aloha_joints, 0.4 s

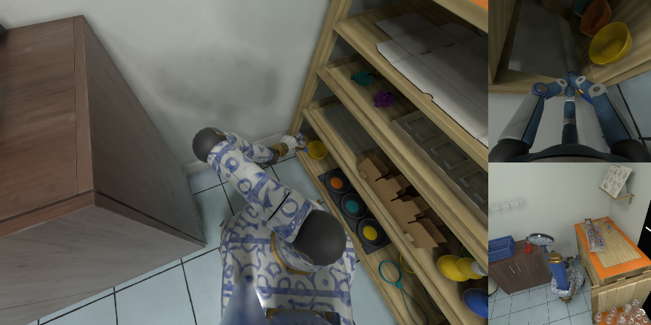R joints -54 86 -40 115 -118 30 36, 553 -88 223, 66 -64 -41, -29 29 -91, 0, tips 0 -5 148, 5 4 149, -6 4 149. Torso joints 10. Base. Head 3 63. Camera 3 154 1014, 45 2 -89, 5 -100 0
[-0.939, 1.496, -0.702, 2.009, -2.068, 0.516, 0.625, 0.00, 0.000, -0.005, 0.148, 0.005, 0.004, 0.149, -0.006, 0.004, 0.149, 0.010, 0.000, 0.000, 0.000, 0.051, 1.098]

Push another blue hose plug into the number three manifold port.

[-0.951, 1.446, -0.724, 2.028, -2.063, 0.469, 0.590, 0.11, 0.000, 0.011, 0.138, -0.016, -0.009, 0.133, 0.015, -0.008, 0.134, 0.009, 0.000, 0.000, 0.000, 0.049, 1.098]
